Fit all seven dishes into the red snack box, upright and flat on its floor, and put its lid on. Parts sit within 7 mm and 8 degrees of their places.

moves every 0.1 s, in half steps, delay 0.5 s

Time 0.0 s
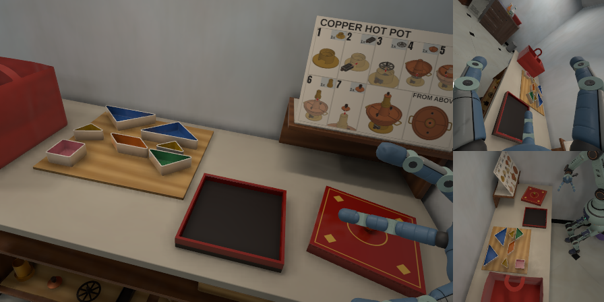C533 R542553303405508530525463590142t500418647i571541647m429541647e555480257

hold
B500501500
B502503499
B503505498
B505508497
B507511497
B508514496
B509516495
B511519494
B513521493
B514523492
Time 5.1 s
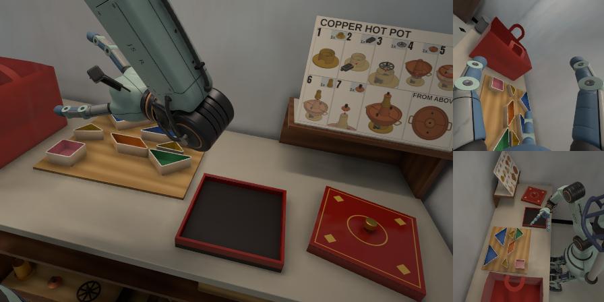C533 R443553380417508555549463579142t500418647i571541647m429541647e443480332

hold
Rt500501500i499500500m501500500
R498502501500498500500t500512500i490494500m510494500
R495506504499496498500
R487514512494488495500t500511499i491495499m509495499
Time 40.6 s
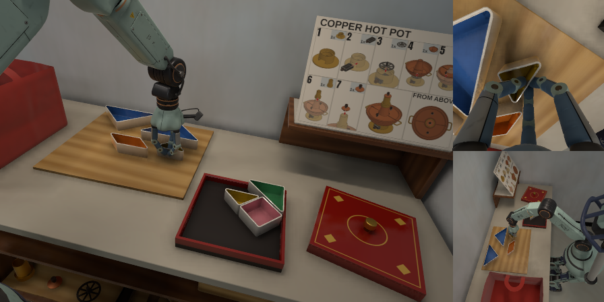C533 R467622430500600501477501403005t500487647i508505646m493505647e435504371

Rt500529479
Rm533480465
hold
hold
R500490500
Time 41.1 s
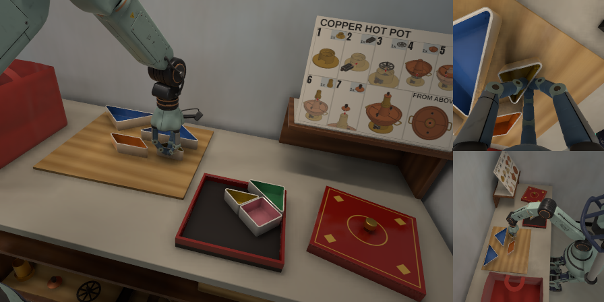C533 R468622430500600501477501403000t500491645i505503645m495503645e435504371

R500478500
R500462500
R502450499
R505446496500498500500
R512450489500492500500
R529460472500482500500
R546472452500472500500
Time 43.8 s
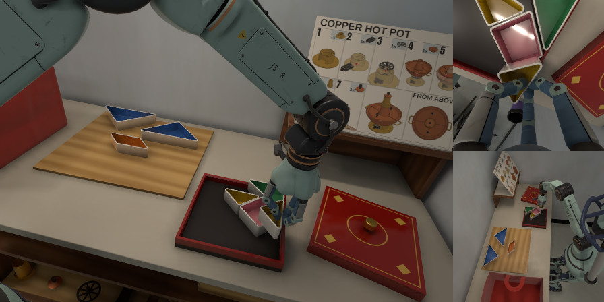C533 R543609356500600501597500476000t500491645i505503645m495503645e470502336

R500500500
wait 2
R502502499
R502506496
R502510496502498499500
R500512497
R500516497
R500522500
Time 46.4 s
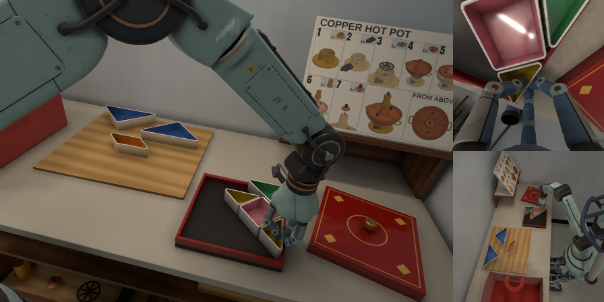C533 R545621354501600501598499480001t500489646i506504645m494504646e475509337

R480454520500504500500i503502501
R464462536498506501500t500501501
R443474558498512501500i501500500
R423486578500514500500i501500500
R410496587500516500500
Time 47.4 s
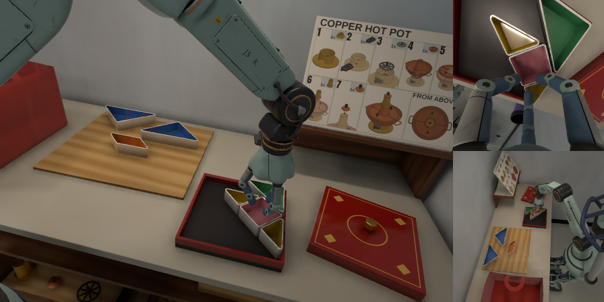C533 R530609369502600501596498471029t500477647i520511646m481511647e463498341

R408498594501518502500
R408500591501518502500
R408500591501518502500
R409500593500518500500
R408500594500518500500
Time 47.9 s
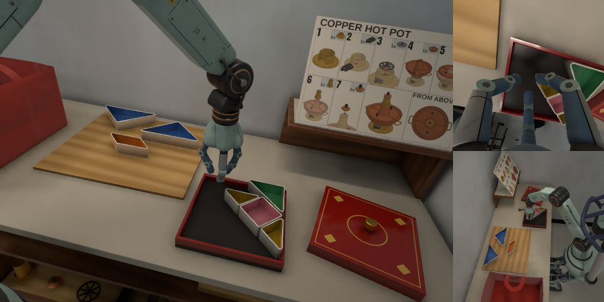C533 R504609395501600501589499455029t500477647i520511646m481511647e450494351

R406500595501518502500
R406502592501516502500
R406504592501516502500
R409506593501518502500
R408508594501518502500
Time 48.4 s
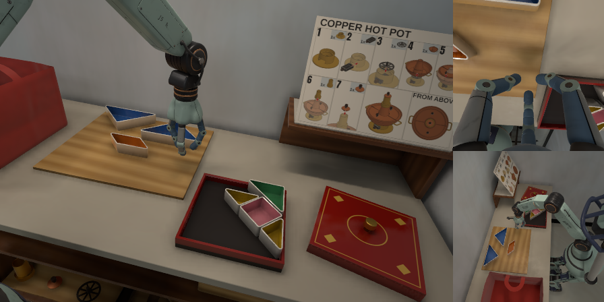C533 R479609420501600500581499441029t500477647i520511646m481511647e438495361

R406512592501518502500
R408516591501516502500
R414518587503516500500
R425518577502514499500
R445514554500510500500
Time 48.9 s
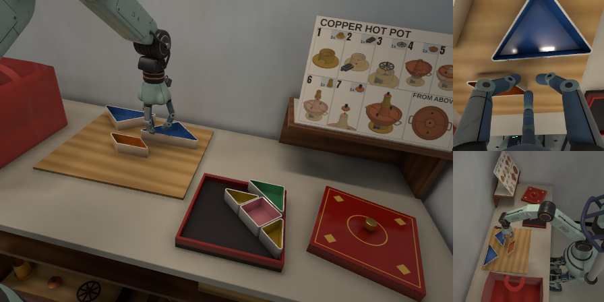C533 R453610446501600500570500428029t500477647i520511646m481511647e428503373

R466510535501506502500
R484506519
hold
R500502500
hold
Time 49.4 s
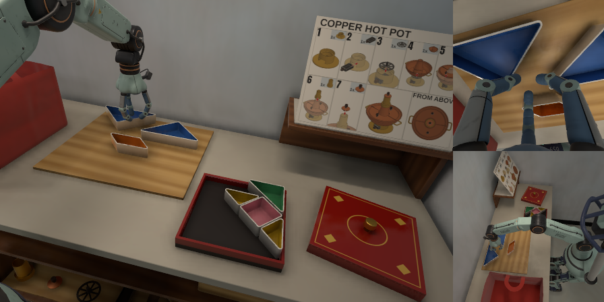C533 R430614468501600500559500419029t500477647i520511646m481511647e418520386

hold
hold
R500508500t500506500i496498500m504497500
R500516500
R500526500t500506500i496498500m505497500
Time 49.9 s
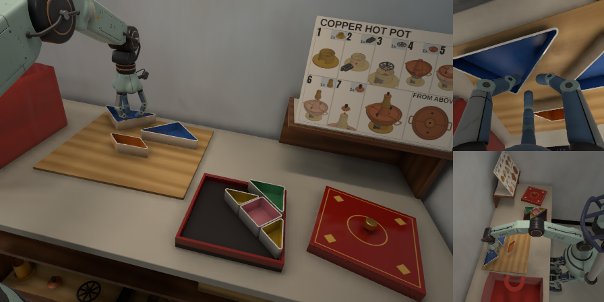C533 R427615471500600501557501418029t500477647i520511646m481511647e416525389

R502530499499502498500t500506500i496497500m505498500
R502528499t500506500i496497500m505498500
R500520500t500506500i496497500m505497500
R500510500t500506500i495498500m505497500
Rt500500499i495498500m505497500
Ri495498500m505497500
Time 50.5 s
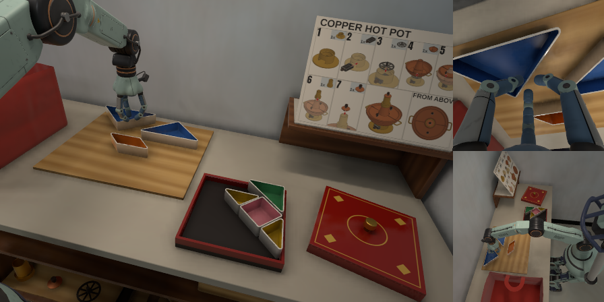C533 R427618471500600501557501418020t500482647i516510647m484509647e416527389

Ri495497499m506496499
Ri495497500
Ri497498500m502498499
Rt500512494i485491489m516490488
Rt500524485i472484474m530483473
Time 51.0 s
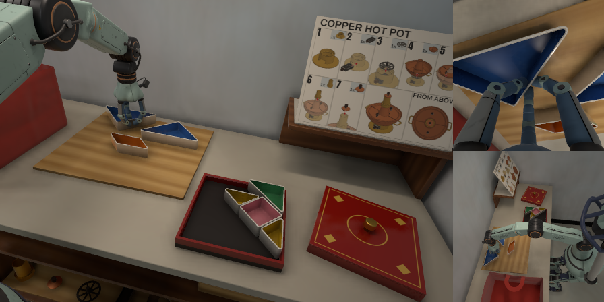C533 R427623471501600501556500417007t500489647i511507647m491506647e416529390

Rt500531478i465480462m538479460
Ri466481464
R500496500m536480462
R500488500
R500476500
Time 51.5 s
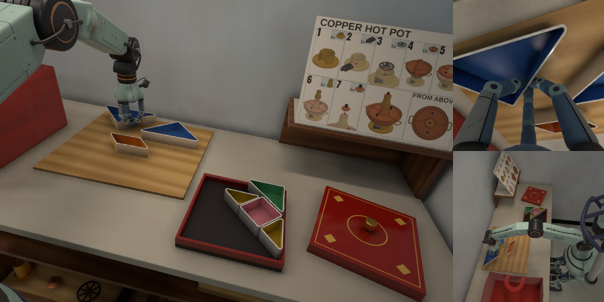C533 R427623471501600500556500417001t500488646i506503647m494503647e416529390

R500458500
R500446500
R502440496503496500500
R509442489503488500500
R524454468500474500500
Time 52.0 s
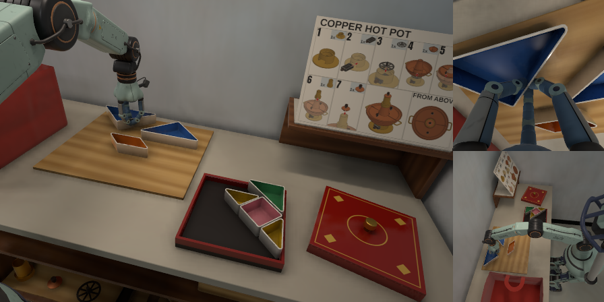C533 R427622471501600500556500417000t500490645i505503645m495503646e416529390

R540468446498456501500
R561484424498436501500
R574494407500422500500
R579498398501414502500
R579498398501412502500
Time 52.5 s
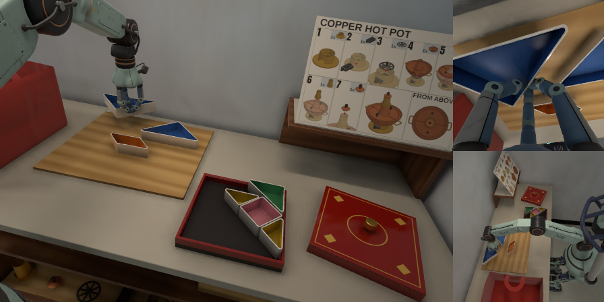C533 R428609470501600501560501420000t500490645i505503645m495503646e416520387

R583498396500410500500
R581498397497410500500
R581498397497410500500
R581498397498408501500
R581498397498408501500
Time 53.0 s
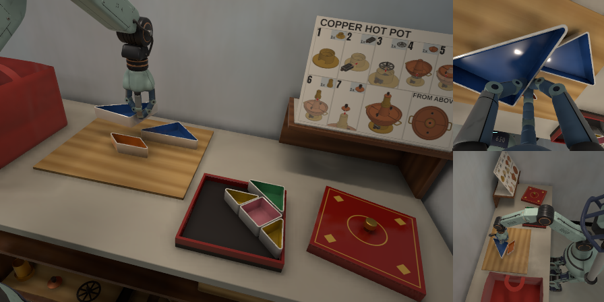C533 R444605449500600501595500468000t500490645i505503645m495503646e423502374

R582498399500410500500
R581500400500410500500
R579502398499408498500
R579502398497408500500
R581504400497410500500
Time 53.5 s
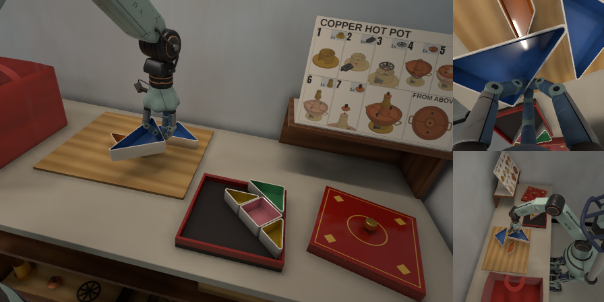C533 R467605421500600501587499550000t500490645i505503645m495503646e431491359

R581508400499410498500
R576510403499414498500
R562512418499428498500
R549512438499444498500
R532510462497464500500
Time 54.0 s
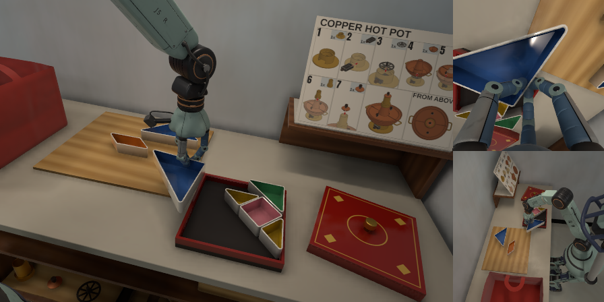C533 R489605393500600501521499598000t500490645i505503645m495503646e439486348

R515506484497482500500
R505504496
hold
R500500500498500497500
hold
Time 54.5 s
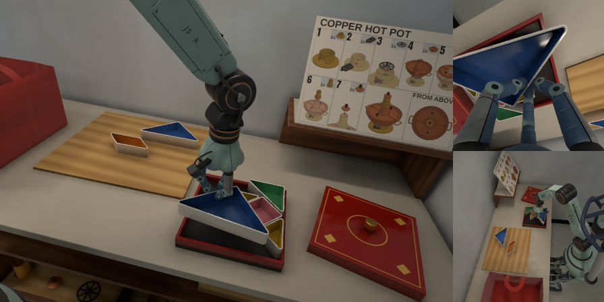C533 R507608370500600501452499588000t500490645i505503645m495503646e448487341

hold
R500502500497500500500
R500504500496500498500
R497508500495500496500
R497512500
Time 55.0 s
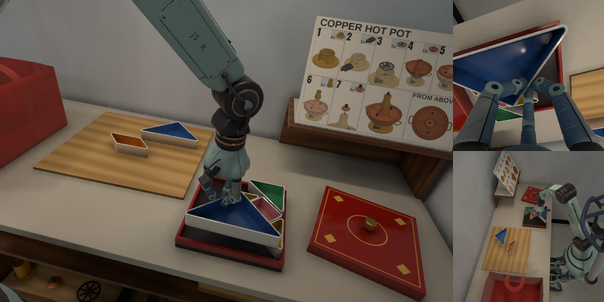C533 R509609367501600500445500584000t500490645i505503645m495503646e450488341

R500522500
R503530500
R504532502
R502530503
R501526502
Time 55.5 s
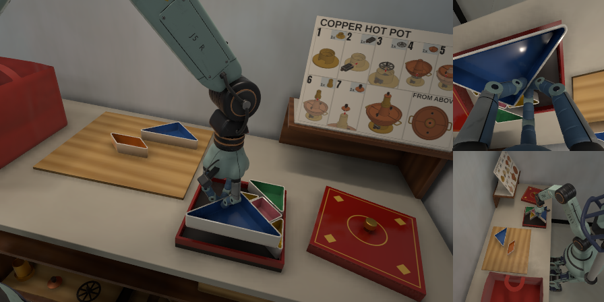C533 R509610367502600498445503584000t500490645i505503645m495503646e450488342

R500524500
R500518500
R500510500
hold
R500500500
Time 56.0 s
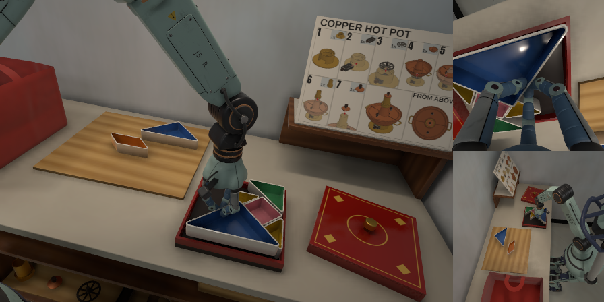C533 R509618368502600497445504584000t500490645i505503645m495503646e453492344

hold
hold
Rt500516491i481489485m521488484
R498498501t500501500i499500500m501500500
Rt500498500i502501500m498501500
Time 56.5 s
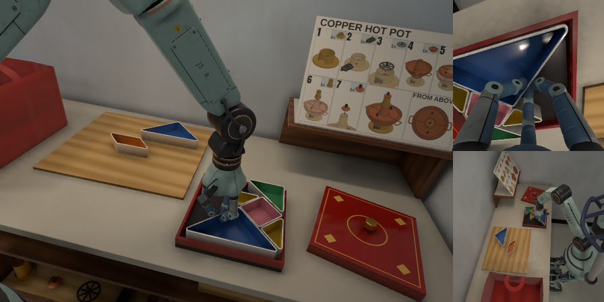C533 R510622368503600497445504584000t500490645i505503645m495503646e455494345

R500498500t500496500i503502500m497502500
R502492499t500490500i510506500m488506500
R502480499t500486500i512507500m487507500
R498466501500498500500t500491501
R494456505500496500500t500498501i506503501
R477454516500488500500
R459458532500478503500
R434472552500466503500
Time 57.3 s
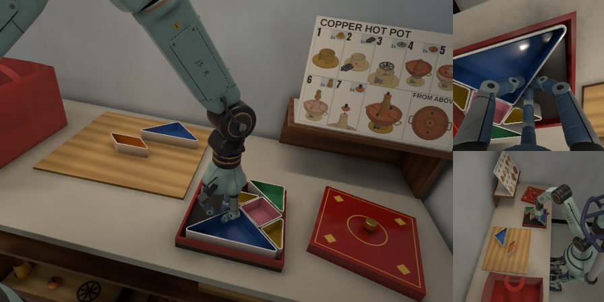C533 R510621368503600497445504584014t500482646i511507646m488507647e455494345

R414488569500454503500
R401496579501448502500
R395498583501444502500
R395500581500444503500
R395500583500444503500
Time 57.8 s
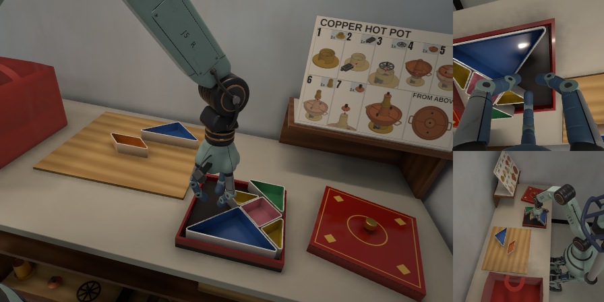C533 R503610373502600498435503576029t500477647i519511647m480511647e447488343

R395502583501444502500
R395504583502444503500
R395506583501444504500
R395510583501444504500
R398516584501446502500
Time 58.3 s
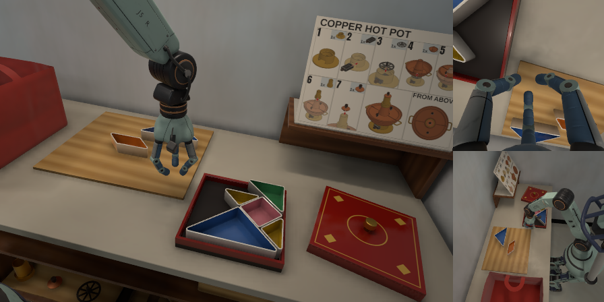C533 R476609395503600498406503535029t500477647i519511647m480511647e434484349

R398520581501446502500
R403520578502448503500
R416518568502454503500
R438516550503466500500
R459512532503478500500
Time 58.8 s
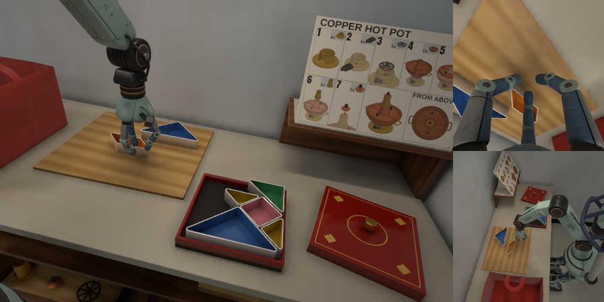C533 R447611417502600499401502483029t500477647i519511647m480511647e424487358

R482508516501490502500
R495504506
hold
hold
hold
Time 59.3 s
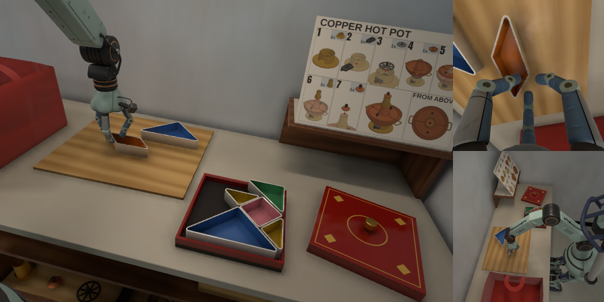C533 R424615435502600500416502445029t500477647i519511647m480511647e415495369

R501508502t500506500i495497500m505498500
R502516506501500502500
R502522506t500506500m505497500
R500526503t500506500i495497500m505497500
R498522501t500506500i495497500m505497500
R500518500t500506500i495497500m505497500
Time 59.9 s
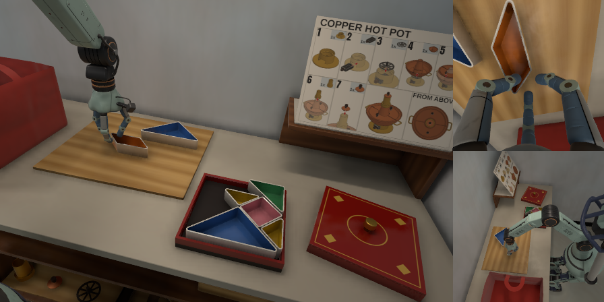C533 R423616436501600501418501443029t500477647i519511647m480511647e414496370

Rt500506500i495497500m505497500
Rt500500499i495497500m505497500
R500500500t500499499i499500499m505497499
Ri500500499m506496499
Rt500509496i490494494m509494494
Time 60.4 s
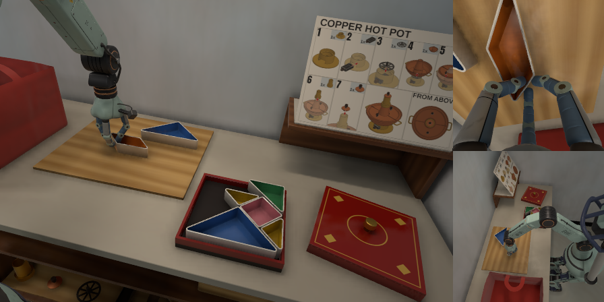C533 R423622437500600501418501443011t500487647i512507647m488507647e415499373

Rt500522489i476486483m522487482
Rt500531479i465480467m533481466
Rt500532477i465479464m534479463
Rm534479464
hold
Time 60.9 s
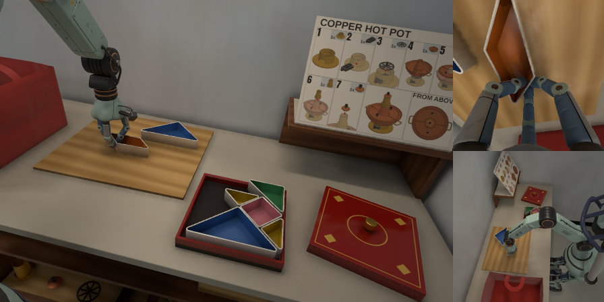C533 R423623437500600501418501443004t500487647i509505647m493504647e415500374

R500496500
R500482500
R500462500
R500440500
R500428500
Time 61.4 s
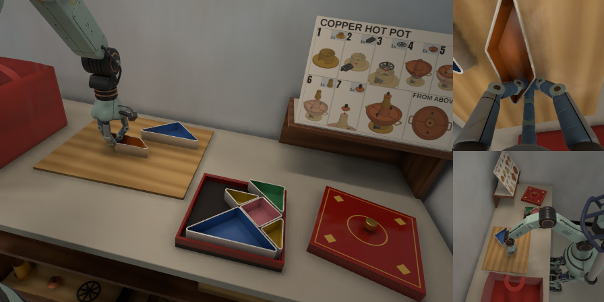C533 R423623437500600501418501443000t500492646i505504645m495504646e415500374

R500436500
R500452500
R500474500
hold
hold
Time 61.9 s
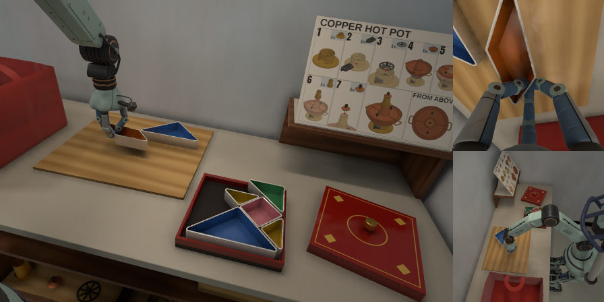C533 R423613437500600501418501443000t500492646i505504645m495504646e415496370

hold
B500499500
B500496500
B500491500
B500487501
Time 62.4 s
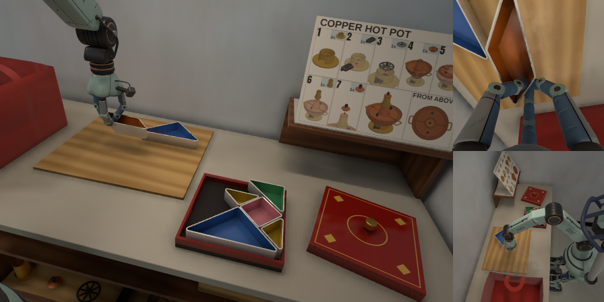C533 R423605437500600501418501443000t500492646i505504645m495504646e414492366

B500483501
B500479501
B500475501
B500471501
B499469501
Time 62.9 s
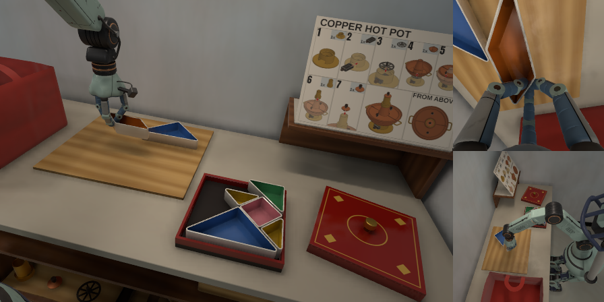C533 R425605437500600501418501443000t500492646i505504645m495504646e416492366

B499466501
B500465502
B500463502
B500462502
B500462501
